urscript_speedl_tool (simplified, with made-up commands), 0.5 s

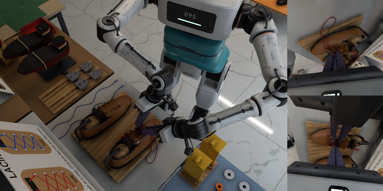R -62 950 520, -37 92 -14, -65 -36 -67, 2. L -30 954 487, -68 66 32, -65 -36 -67, 12. Base. Camera 1071, -4 82 57, 100 4 0

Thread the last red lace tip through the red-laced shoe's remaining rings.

right: speedl(in_tool([-0.021, -0.001, -0.008, 0.00, 0.35, 0.01]), a=5)
right: rq_move(255)
left: speedl(in_tool([-0.027, 0.001, 0.018, -0.01, 0.45, 0.00]), a=5)
left: rq_move(230)
set_base([0.000, 0.000, 0.000])
